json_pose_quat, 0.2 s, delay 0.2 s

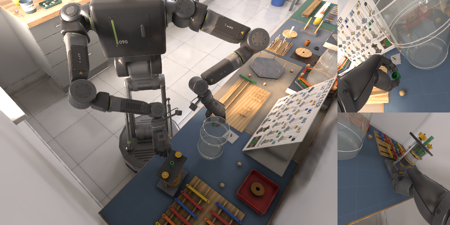R 437 108 10, 20 3 -98, 97 14 20, 0, tips 32 78 95, 29 109 121, 6 40 64, -10 37 59, -22 37 54. L 311 348 60, 0 0 -100, -52 -86 0, 21, tips 15 -29 124, 24 -65 126, 7 -65 125, -9 -40 59, -21 -40 53. Base. Camera 865 92 893, -61 4 -79, 9 100 -2
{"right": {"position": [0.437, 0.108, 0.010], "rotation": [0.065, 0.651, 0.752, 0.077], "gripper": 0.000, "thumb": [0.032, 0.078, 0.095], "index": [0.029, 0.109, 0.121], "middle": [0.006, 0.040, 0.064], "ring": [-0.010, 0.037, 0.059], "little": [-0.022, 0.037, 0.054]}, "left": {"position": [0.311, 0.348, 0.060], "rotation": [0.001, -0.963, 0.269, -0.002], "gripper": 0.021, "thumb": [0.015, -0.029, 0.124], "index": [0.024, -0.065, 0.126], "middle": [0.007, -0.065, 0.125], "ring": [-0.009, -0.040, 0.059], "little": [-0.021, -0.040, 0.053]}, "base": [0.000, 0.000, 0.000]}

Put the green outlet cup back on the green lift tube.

{"right": {"position": [0.435, 0.106, 0.005], "rotation": [0.058, 0.652, 0.753, 0.065], "thumb": [0.032, 0.078, 0.094], "index": [0.028, 0.100, 0.124], "middle": [0.005, 0.040, 0.065], "ring": [-0.010, 0.038, 0.059], "little": [-0.022, 0.038, 0.055]}, "left": {"position": [0.328, 0.333, 0.151], "rotation": [-0.001, -0.957, 0.292, -0.001], "gripper": 0.006, "thumb": [0.016, -0.040, 0.121], "index": [0.023, -0.059, 0.124], "middle": [0.006, -0.059, 0.123], "ring": [-0.010, -0.042, 0.057], "little": [-0.021, -0.041, 0.052]}}
